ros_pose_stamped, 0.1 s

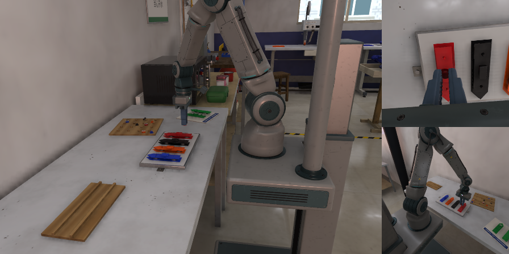R 375 -171 86, 1 0 -100, 2 100 0, 9. Base. Camera 127 945 499, 18 -92 -36, -98 -18 -3
pose: {position: {x: 0.3749, y: -0.1705, z: 0.0860}, orientation: {x: 0.011, y: 1.000, z: 0.001, w: 0.006}}
gripper: {position: 0.0090}
base: {forward: 0.0000, left: 0.0000, turn_left: 0.000}

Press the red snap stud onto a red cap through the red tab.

pose: {position: {x: 0.3678, y: -0.1695, z: 0.0851}, orientation: {x: 0.011, y: 1.000, z: 0.000, w: 0.004}}
gripper: {position: 0.0000}
